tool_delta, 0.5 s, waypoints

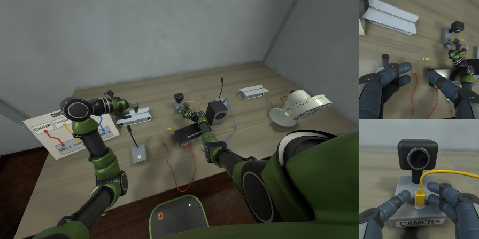R 26 752 752, -30 24 92, 93 -12 33, 27, tips 0 -23 145, 12 21 147, -12 21 147. L -242 449 407, 14 85 50, 89 -33 32, 26, tips 0 22 146, 12 -21 146, -12 -21 147. Base. Camera 1562, 0 78 63, 100 0 0

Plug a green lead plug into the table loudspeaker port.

R516492428500500500499t500500500i500500500m500500500 L500500500500500500501t500500500i500500500m500500500 B500500500
